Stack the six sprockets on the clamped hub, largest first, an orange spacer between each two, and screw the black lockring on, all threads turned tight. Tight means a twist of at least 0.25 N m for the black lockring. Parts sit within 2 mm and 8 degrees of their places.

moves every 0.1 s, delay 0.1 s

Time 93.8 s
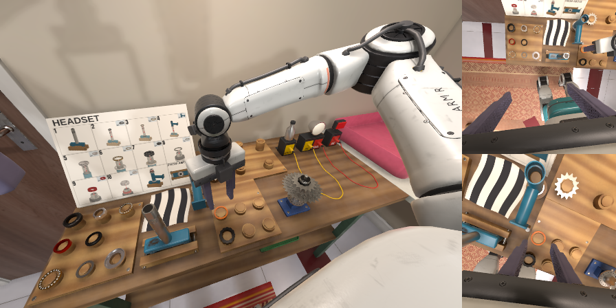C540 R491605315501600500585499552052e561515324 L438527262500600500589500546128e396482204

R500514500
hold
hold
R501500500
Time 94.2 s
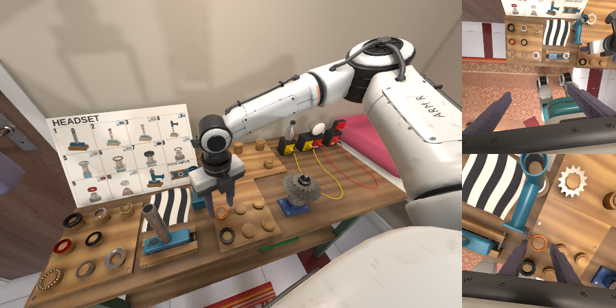C540 R491610315501600500585499552052e560517325 L438526262500600500589500546128e396482204

hold
R500502500
R500505500
R500509500
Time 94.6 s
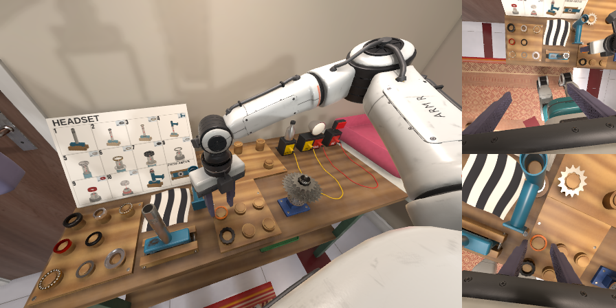C540 R491611315501600500585499552052e560518325 L438527262500600500589500546128e396482204

R500511500
R500511500
R500509500
R500506501
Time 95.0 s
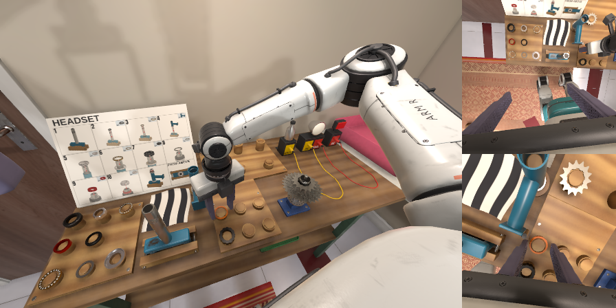C540 R491615314501600500585499552052e559520326 L438527262500600500589500546128e396482204

hold
hold
R500500500500500500482
hold
hold
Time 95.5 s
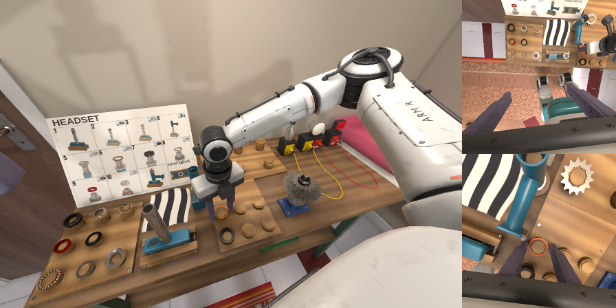C540 R491616315501600500585499552047e559521326 L438527262500600500589500546128e396482204

hold
hold
hold
R500495500
R500488500
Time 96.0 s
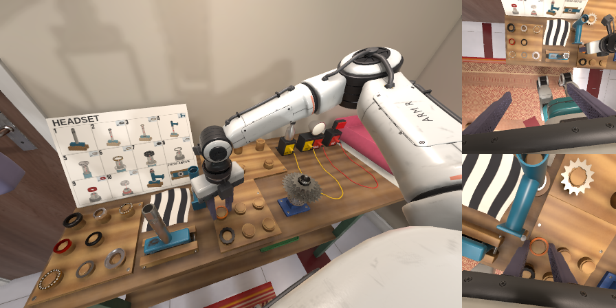C540 R491616315501600500585499552042e559520326 L438527262500600500589500546128e396482204

R500478500e505487496
R500468499e506482494
R501459500e509481493
R503453500e512481492
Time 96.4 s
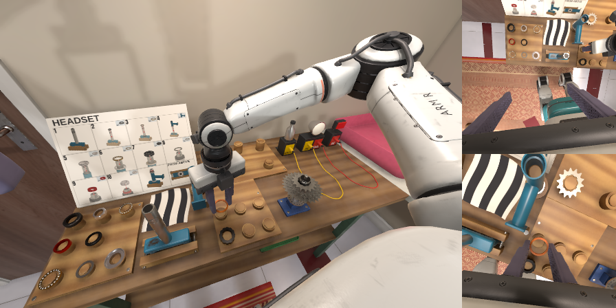C540 R491602315500600501585499552042e562514324 L438527262500600500589500546128e396482204

R512454502e521482490
R524459504
R536471506
R545483508
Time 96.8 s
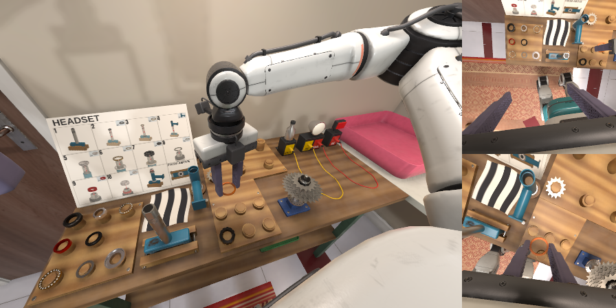C540 R501585316500600500585500552042e575509319 L438527262500600500589500546128e396483204

R549490508
R550493508
R550494509e546516479
R550495509e543519477
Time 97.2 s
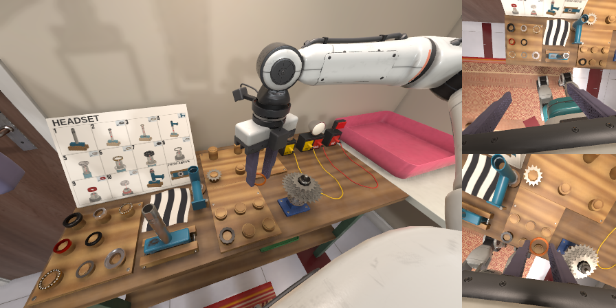C540 R522581320500600500585500552042e597515311 L438526262500600500589500546128e396483204

R550495508e540524476
R550495508e536526475
R548495509
R543499508
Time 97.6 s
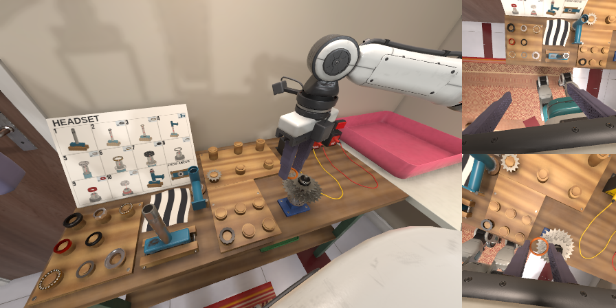C540 R543579323499600500585500553042e613527300 L438527262500600500589500546128e396483204

R531508506
R518516504
R508518502
R502515501
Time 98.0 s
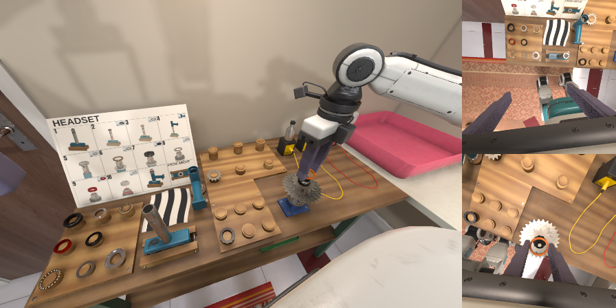C540 R553584325501600500585500552042e619535294 L438527262500600500589500546128e396483204

R500508500
hold
R500500500
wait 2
R500502500
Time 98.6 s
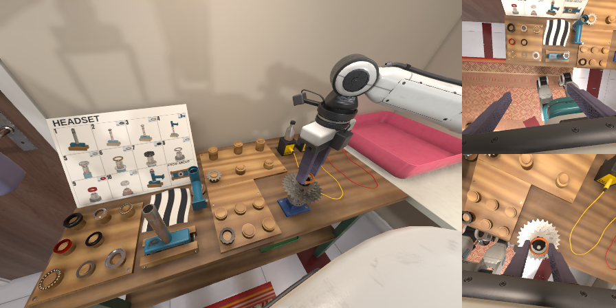C540 R553586325501600500585499552042e619535294 L438527262500600500589500546128e396483204

R500505500
R500507500
R500509500
R500509500
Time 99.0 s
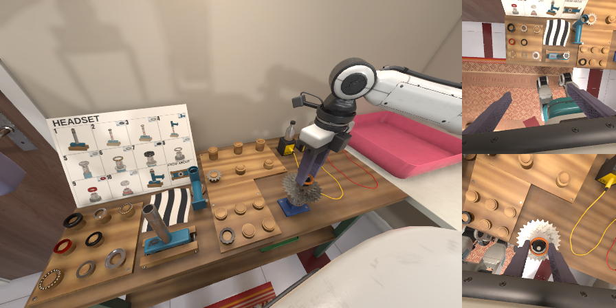C540 R553589325501600500585499552042e619536294 L438527262500600500589500546128e396483204

R500507500
R500504500
hold
hold
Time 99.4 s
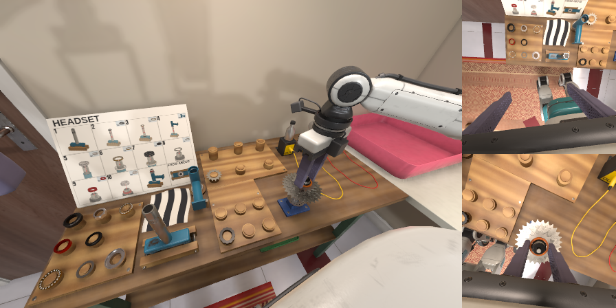C540 R553591325501600500585499552042e619537293 L438527262500600500589500546128e396483204

R500500500500500500510
hold
hold
hold
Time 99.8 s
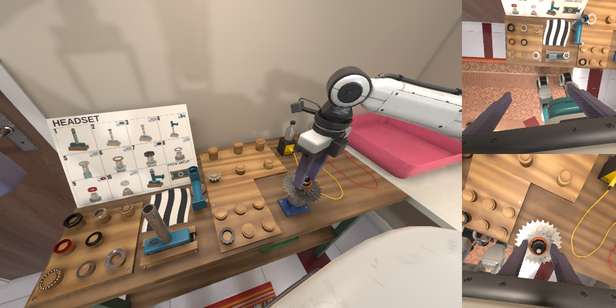C540 R553591325501600500585499552052e619537293 L438527262500600500589500546128e396483204

R500499500
R500494500
R499487500500500500521
R496475502500501500500
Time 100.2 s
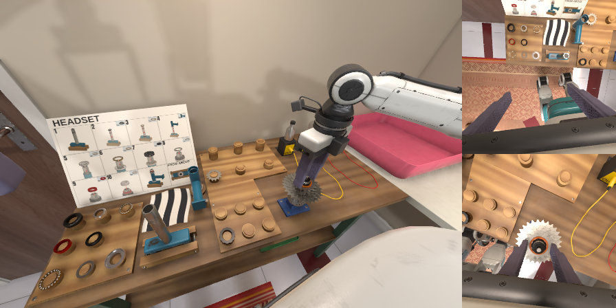C540 R552587325501600500585499552073e619536294 L438527262500600500589500546128e396483204

R490468504500503500500
R474477510500507500500e480472521
R459491516500511500500e471465527
R453501519500513500500
